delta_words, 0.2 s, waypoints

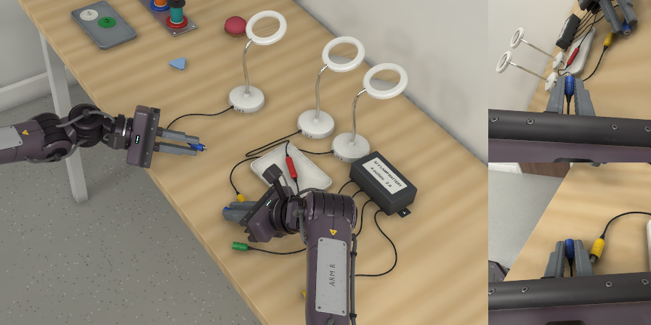R 22 1090 876, -69 55 47, 57 0 82, 13. L -61 1037 997, 98 20 -3, -19 86 -48, 13. Camera 1106, 3 74 68, 100 -4 0

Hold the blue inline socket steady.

R up 2 close 13 L right 0 tipaway 1 close 12
